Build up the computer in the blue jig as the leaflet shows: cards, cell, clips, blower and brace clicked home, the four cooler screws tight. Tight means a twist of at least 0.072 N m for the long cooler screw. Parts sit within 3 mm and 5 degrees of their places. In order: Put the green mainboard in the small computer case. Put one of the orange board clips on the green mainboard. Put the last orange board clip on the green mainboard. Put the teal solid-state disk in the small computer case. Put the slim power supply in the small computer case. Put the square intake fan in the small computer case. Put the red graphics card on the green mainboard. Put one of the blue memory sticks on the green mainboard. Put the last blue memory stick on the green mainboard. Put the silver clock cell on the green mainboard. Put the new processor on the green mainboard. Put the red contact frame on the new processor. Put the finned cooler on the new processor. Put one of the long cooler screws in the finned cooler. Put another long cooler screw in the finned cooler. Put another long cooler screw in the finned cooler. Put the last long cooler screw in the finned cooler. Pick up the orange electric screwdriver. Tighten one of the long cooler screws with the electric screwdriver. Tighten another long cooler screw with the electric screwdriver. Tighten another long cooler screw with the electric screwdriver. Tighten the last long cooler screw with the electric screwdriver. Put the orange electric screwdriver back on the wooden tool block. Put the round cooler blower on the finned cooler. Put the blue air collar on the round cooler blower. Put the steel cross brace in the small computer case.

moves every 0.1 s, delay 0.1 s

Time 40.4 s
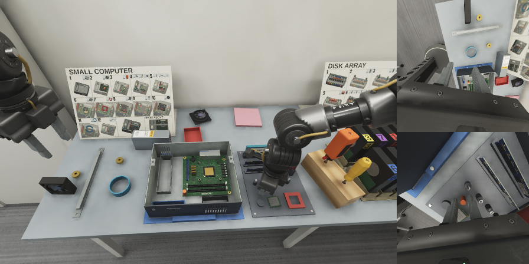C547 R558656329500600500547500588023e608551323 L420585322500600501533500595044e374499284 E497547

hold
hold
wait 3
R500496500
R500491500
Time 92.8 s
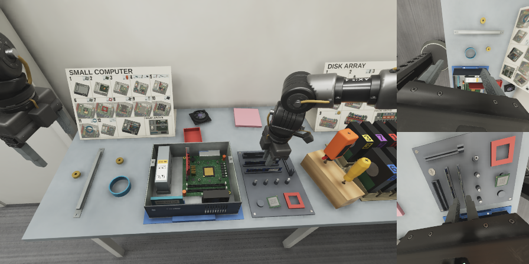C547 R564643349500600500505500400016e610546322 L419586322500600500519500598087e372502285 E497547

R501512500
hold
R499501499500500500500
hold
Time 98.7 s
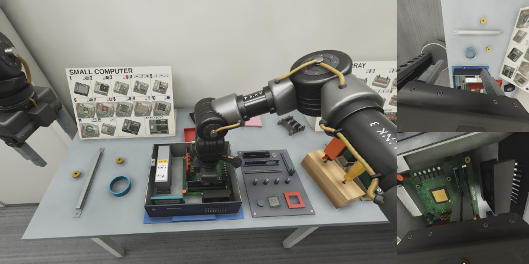C547 R509650334500600500504500400002e562551333 L419585322500600500519500598087e373501285 E497547

R500508500
R500511500
R501514500
R501515500
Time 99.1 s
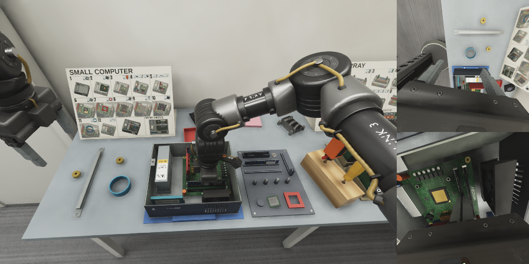C547 R509652334500600500504500400002e562552334 L419585322500600500519500598087e372501285 E497547

R501515500
hold
hold
hold
R501511500
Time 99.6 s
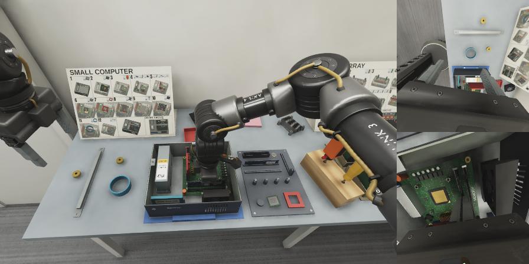C547 R509652335500600500504500400002e562552334 L419585322500600500519500598087e372501285 E497547

R501506500
R501502500
R501498500
R500497500
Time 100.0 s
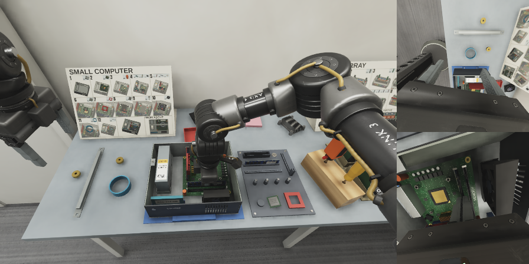C547 R509651334500600500504500400002e562552333 L419585322500600500519500598087e373501284 E497547

R500497500
hold
hold
R500497500501500500510
R500497500501500500507
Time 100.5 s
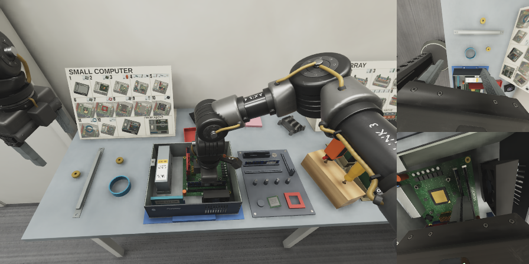C547 R509651334500600500504500400002e562552333 L419585322500600500519500598087e373501284 E497547

hold
hold
hold
R500497500
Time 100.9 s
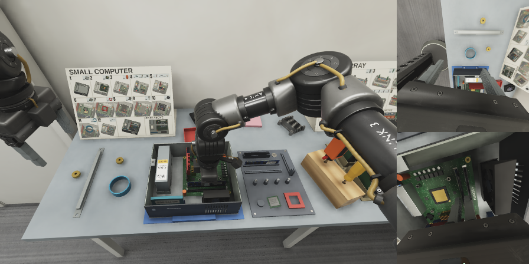C547 R509651334500600500504500400008e562551333 L419585322500600500519500598087e373501284 E497547

R501492500
R501480500
R503469501500500500508
R510462504
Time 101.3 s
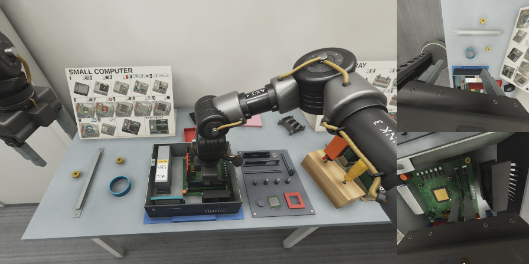C547 R510647334500600501504501400008e563548333 L419585322500600500519500598087e373501284 E497547

R520461508
R531468513e531472496
R540477517499500500500e536477494
R546486520
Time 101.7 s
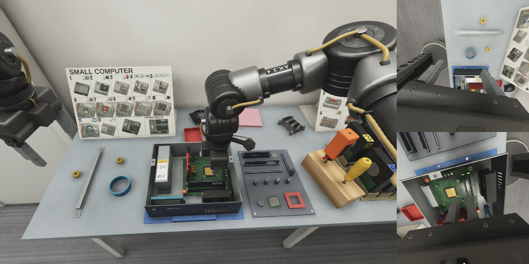C547 R520630338500600501504501400016e577534331 L419585322500600500519500598087e373501284 E497547

R549494521
R549501521
R549507521
R548514521
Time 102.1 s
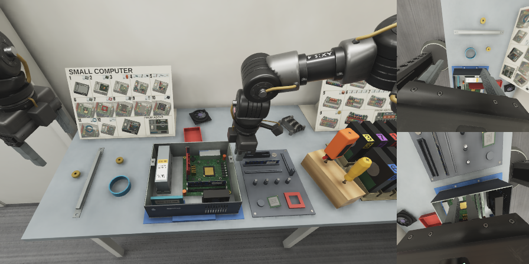C547 R537628346500600500504500400016e590533329 L419585322500600500519500598087e373501284 E497547

R545519520
R541524518e521512494
R537527516
R525527511
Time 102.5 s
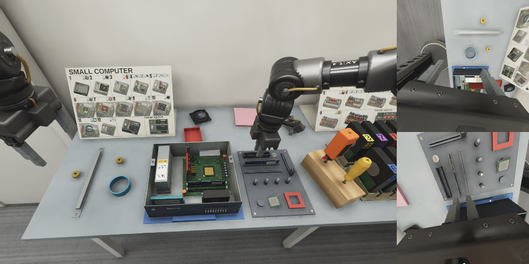C547 R559637355500600499504499400016e604540325 L419586322500600500519500598087e372501284 E497547

R514526505
R505519502
R501511501
hold
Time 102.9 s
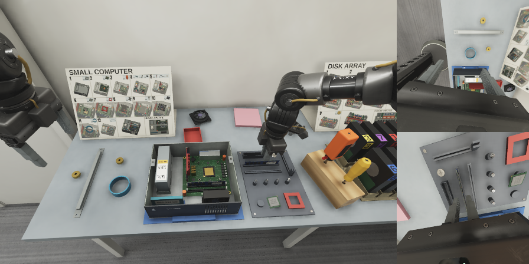C547 R564646357500600499504499400016e605545325 L419586322500600500519500598087e372501284 E497547

hold
hold
R500500500
R500501500
R499503499
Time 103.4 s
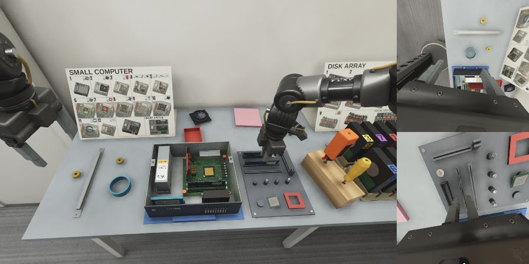C547 R564647357500600500504500400016e605546325 L419586322500600500519500598087e373501284 E497547

R499507499
R499513499
R500517500
R500515500
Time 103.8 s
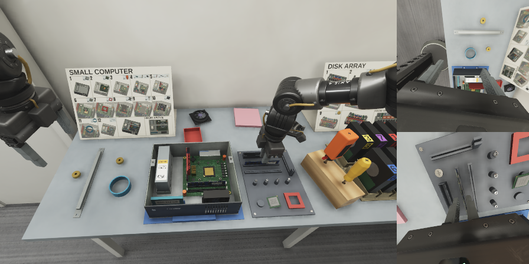C547 R564652357500600500504500400016e604549325 L419586322500600500519500598087e373501284 E497547

R500510500
hold
hold
hold
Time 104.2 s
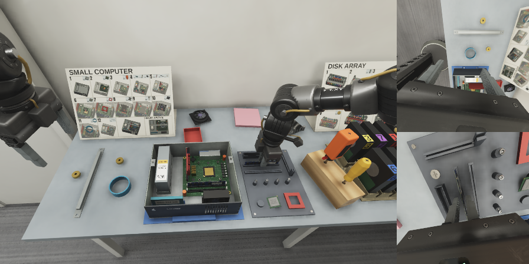C547 R564655357500600500504500400016e603551325 L419586322500600500519500598087e373501284 E497547

R500500500500500500484
hold
hold
hold
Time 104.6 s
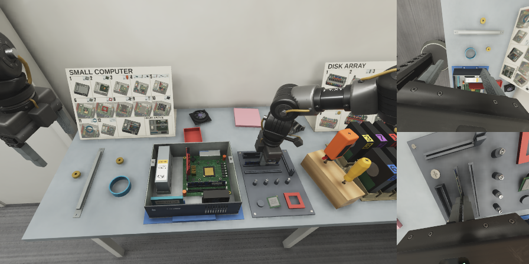C547 R564655357500600500504500400003e603551325 L419586322500600500519500598087e373501284 E497547

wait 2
R500497500
R500491500
R500480500
R499468499e503475498
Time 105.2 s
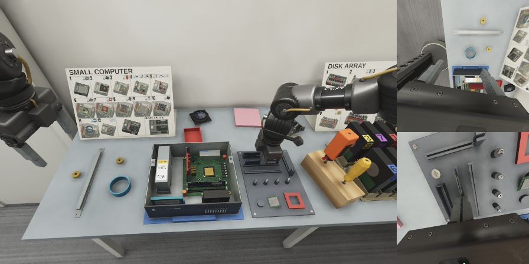C547 R564654357500600500504500400002e604550325 L419586322500600500519500598087e373501284 E497547

R494458496
R489453493500500500500
R480454489
R471460485
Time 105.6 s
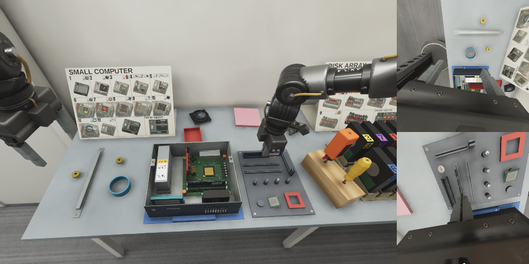C547 R562637356500600500504500400002e605539324 L419585322500600500519500598087e373501284 E497547

R463472481
R457482478
R453492476e466493510
R453498476e463496510
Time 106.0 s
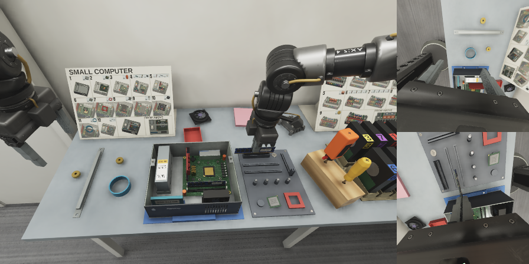C547 R547624348500600500504500400002e598531326 L419585322500600500519500598087e373501284 E497547

R453502476e462501510
R453505475e459504509
R455509476
R457514478
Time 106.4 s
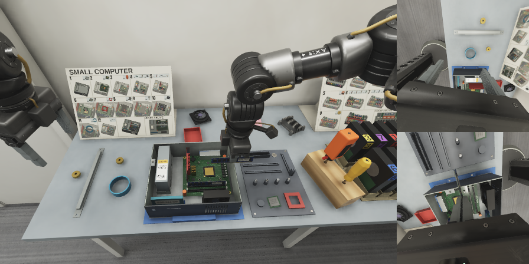C547 R527624338500600500504500400002e581531330 L419585322500600500519500598087e373501284 E497547

R464524482
R474534486
R485537492
R493534497
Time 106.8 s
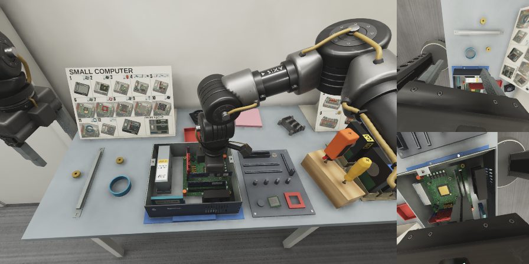C547 R510636330500600500504500400002e564542333 L420585322500600500519500598087e373501284 E497547

R498524499
R500513499
R501504500
hold
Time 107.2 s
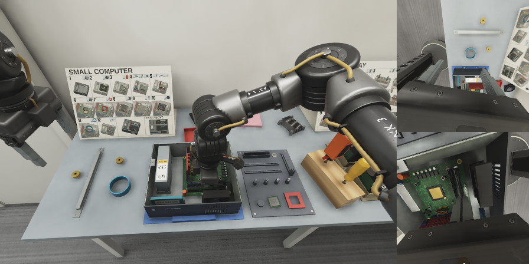C547 R509645329500600500504500400002e563548333 L419585322500600500519500598087e373501284 E497547

R500500500
hold
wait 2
R501503500
R501506500
